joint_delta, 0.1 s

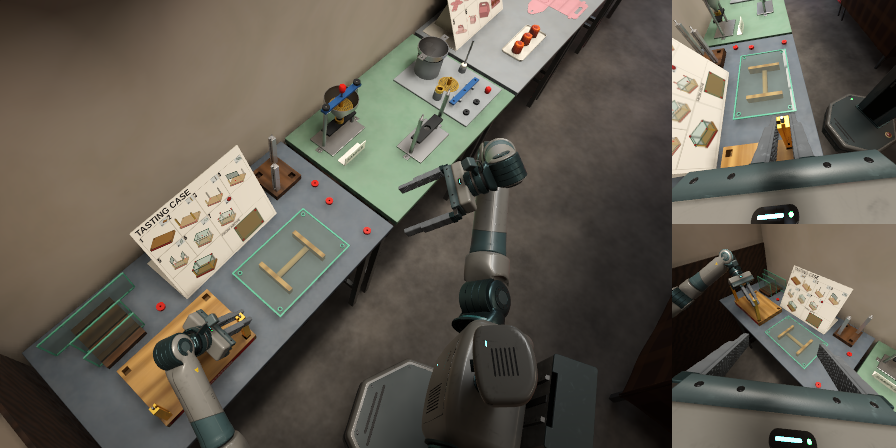R joints 125 79 -46 132 -60 96 51, 350 -334 434, 72 34 -60, 34 -93 -13, 128. L joints 83 19 -57 65 -68 95 -61, 680 10 182, -26 -66 -71, -93 37 0, 20. Torso joints 617. Base. Camera 380 318 1437, 11 -47 -87, -94 -33 6

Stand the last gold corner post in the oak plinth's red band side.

L496502499499499499495481 B500500500
